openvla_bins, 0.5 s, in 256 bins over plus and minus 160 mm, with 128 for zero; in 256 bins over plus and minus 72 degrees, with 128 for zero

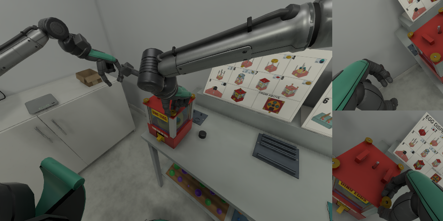R 22 2 431, 2 73 68, 55 -57 60, 21, tips 17 28 125, 23 62 125, 6 66 125, -10 43 56, -22 41 51. L -218 -125 503, 6 76 65, -63 53 -56, 31, tips 15 -24 125, 24 -70 125, 6 -70 125, -10 -41 66, -22 -39 59. Base. Head 25 34. Camera 1308, -5 -76 -65

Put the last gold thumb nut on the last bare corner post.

127 130 126 128 55 61 65 128 127 128 128 129 128 127 129 128 128 128 128 128 128 128 128 128 128 128 128 128 83 128 128 128 128 128 128 128 128 128 128 128 128 128 128 128 128 128 128 128 128
